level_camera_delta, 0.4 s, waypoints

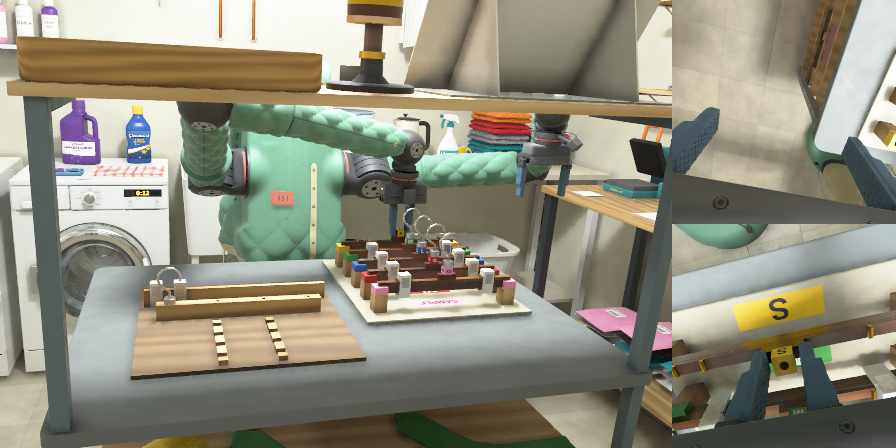R 182 399 1454, 0 100 0, 96 0 26, 27. L 541 292 1504, 0 100 0, -97 0 -26, 110. Base. Camera 500, 1 26 97, 100 -5 0

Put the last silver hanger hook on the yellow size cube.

R499496499500500500505 L500500500 B500500500
